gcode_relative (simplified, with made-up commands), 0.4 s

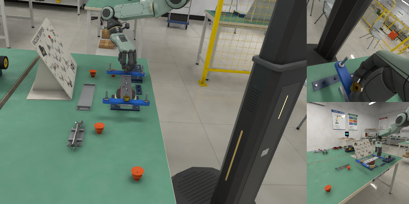R 445 358 922, -5 0 -100, -99 -10 5, 19, tips 19 37 148, 31 75 150, 8 76 150, -13 49 77. Base. Camera -626 1004 1432, 69 -54 -48, -56 -82 11

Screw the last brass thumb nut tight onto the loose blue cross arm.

G91 G1 X0.5 Y-0.4 Z-0.5 A-0.1 B0.0 C-15.7 S3.8
M100 (thumb) 0.5 2.2 -0.6
M100 (index) -0.6 -2.4 -0.7
M100 (middle) -0.1 -0.9 -0.7
M100 (ring) 0.0 0.6 -3.8
